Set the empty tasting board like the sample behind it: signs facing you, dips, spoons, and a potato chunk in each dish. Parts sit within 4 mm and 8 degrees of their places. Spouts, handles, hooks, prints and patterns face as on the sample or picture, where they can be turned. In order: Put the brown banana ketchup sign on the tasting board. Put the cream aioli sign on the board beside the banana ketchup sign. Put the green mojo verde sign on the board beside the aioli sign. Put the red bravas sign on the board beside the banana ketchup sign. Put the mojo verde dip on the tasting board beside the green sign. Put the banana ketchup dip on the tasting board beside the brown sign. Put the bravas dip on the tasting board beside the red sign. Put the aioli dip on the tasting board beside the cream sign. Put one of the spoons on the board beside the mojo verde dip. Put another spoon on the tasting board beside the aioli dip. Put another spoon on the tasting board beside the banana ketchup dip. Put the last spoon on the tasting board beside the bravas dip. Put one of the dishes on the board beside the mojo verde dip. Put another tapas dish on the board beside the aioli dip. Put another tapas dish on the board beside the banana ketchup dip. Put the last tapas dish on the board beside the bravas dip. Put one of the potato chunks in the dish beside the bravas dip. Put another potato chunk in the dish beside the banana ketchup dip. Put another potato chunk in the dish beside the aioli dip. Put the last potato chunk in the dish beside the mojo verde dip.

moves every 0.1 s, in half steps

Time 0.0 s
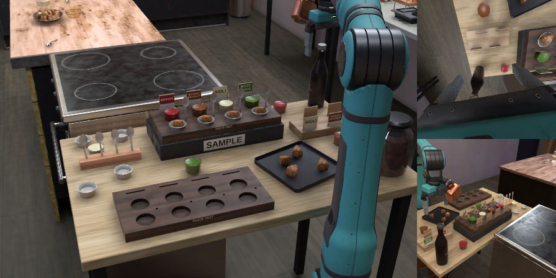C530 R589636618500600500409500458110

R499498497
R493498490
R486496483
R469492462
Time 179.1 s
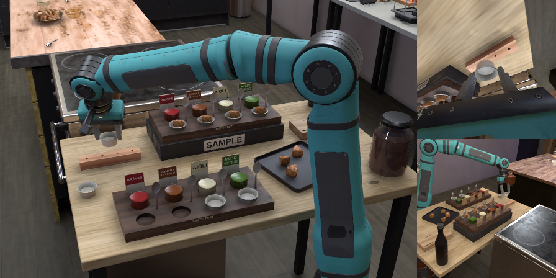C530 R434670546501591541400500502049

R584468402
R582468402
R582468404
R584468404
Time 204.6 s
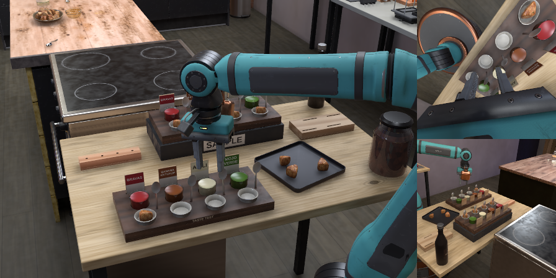C530 R502662496506600498407506535040

R573498547502546493500
R572500548504546494500
R571500547504544494500
R572502545505544492500
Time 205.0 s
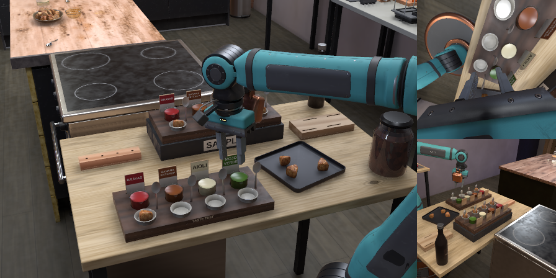C530 R515662505508600496421509561040

R574504545504544492500
R574506545505546493500
R574508546504546493500
R573508544505546494500
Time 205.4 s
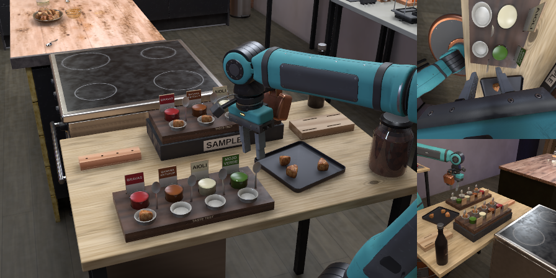C530 R529663513511599495442510581040

R573508546505544494500
R573508546506544492500
R574510548505544491500
R573512548506546492500
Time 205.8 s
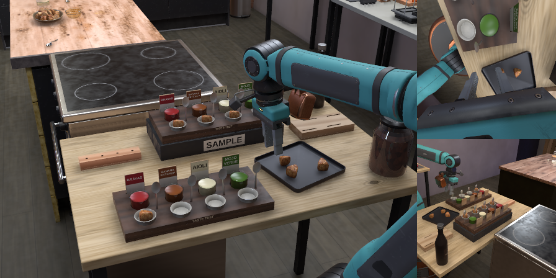C530 R542665522513599494468510594040

R572512547507546492500
R573512547507544492500
R574514547506544491500
R572516547507544491500
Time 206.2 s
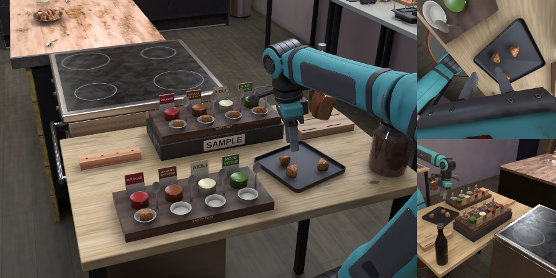C530 R555668530516599494496507600040

R573518548509544491500
R576524550508544492500
R580532553507542491500
R578546552505536493500
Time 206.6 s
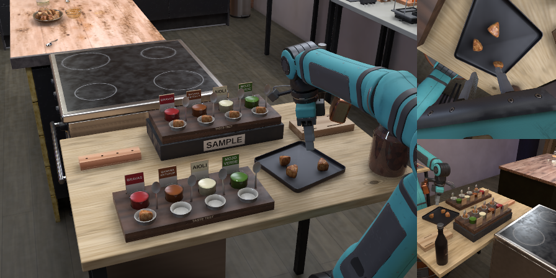C530 R569672539518598493524503597040

R569558545505526493500
R548558531503514495500
R524546516503506497500
R508526506
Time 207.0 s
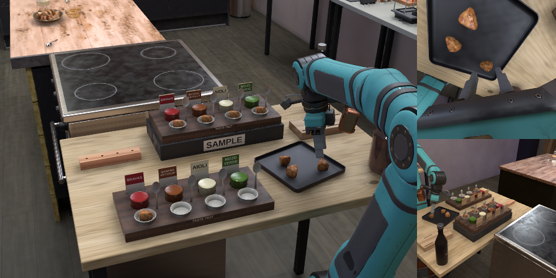C530 R577682544519598493533501595040

hold
hold
hold
R502504499
R502512499
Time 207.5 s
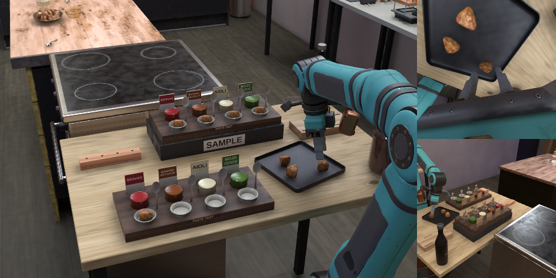C530 R577683544520598493532500595040

R502524499
R499532498
R499530498
R499522498
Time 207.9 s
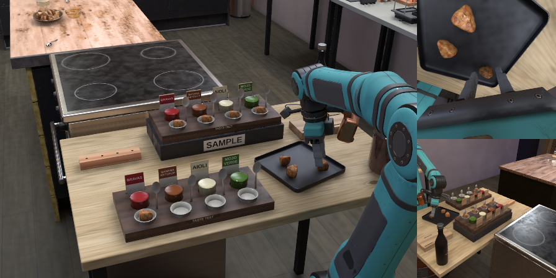C530 R577689544520598493532500595040

R502512499
R501506497
hold
hold
R500498500500500500490
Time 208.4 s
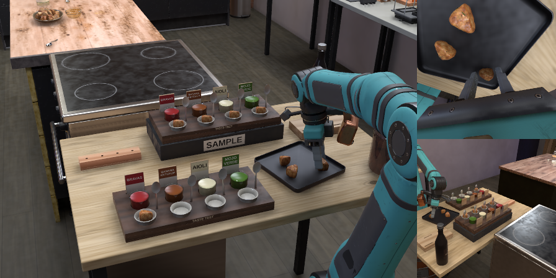C530 R577690544520598493532500595040

hold
hold
hold
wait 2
R501486497
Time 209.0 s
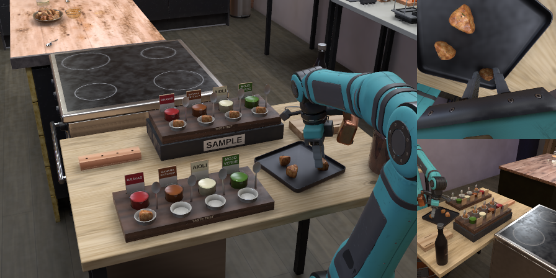C530 R577690544520598493532500595031

R499472496500498500500
R487448486498492501500
R471434476499484503500
R457430466497474505500
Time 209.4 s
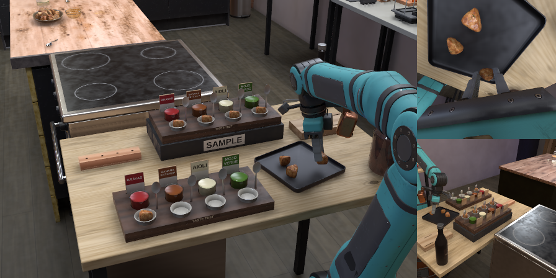C530 R575682542520598493528501596031

R450440458498466507500
R449452459496460509500
R450462461498458509500
R451468464497456508500
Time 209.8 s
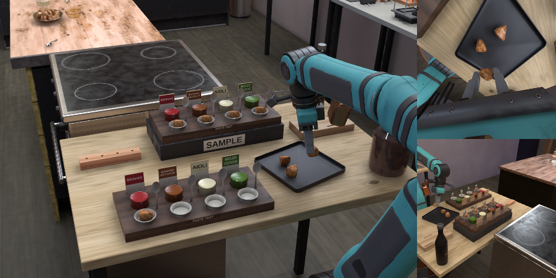C530 R567674536517598496508503600031

R452470464496456508500
R453472465496456508500
R453474464497458508500
R451474462499456506500
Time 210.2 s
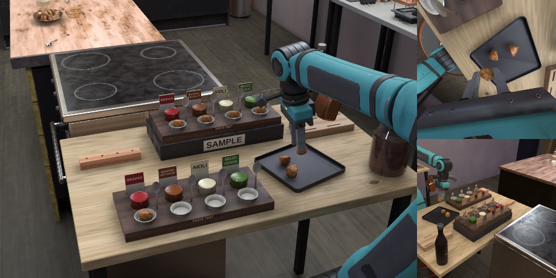C530 R557668529513599498477505597031

R451476462499456506500
R451476462500456506500
R452476464500458506500
R451476464499458506500
